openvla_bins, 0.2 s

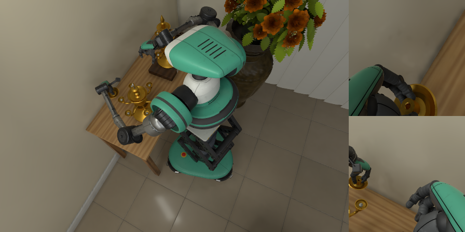R -153 -324 1202, -9 48 87, -86 -48 17, 40, tips 15 9 125, 15 84 126, 6 43 74, -10 40 66, -21 39 59. L -423 -166 1444, 17 39 90, 52 74 -42, 17, tips 15 -29 124, 24 -60 125, 6 -62 125, -10 -42 56, -22 -41 51. Base. Camera 2022, -9 -44 -89

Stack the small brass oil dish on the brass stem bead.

128 128 128 128 128 128 108 128 128 128 128 128 128 128 128 128 128 128 128 128 128 128 134 119 104 130 136 143 4 128 128 128 128 128 128 128 128 128 128 128 128 128 128 128 128 128 128
